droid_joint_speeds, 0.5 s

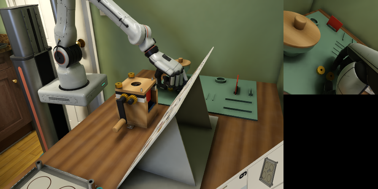R joints 11 9 119 1 17 -11, 627 -78 9, 0 0 -100, 99 -15 0, 20, tips 24 38 154, 24 96 157, 9 62 105, -14 58 91, -31 56 81. Torso joints 409. Base. Camera 763 -972 463, -26 85 -46, 96 27 -6

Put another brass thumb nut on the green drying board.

[0.00, -0.20, -0.17, -0.18, 0.43, -0.04, 0.86, 0.000, 0.000, 0.000, 0.001, -0.002, 0.001, 0.000, 0.000, 0.000, 0.000, -0.002, 0.004, 0.000, -0.002, 0.005, 0.000, 0.000, 0.000, 0.000]
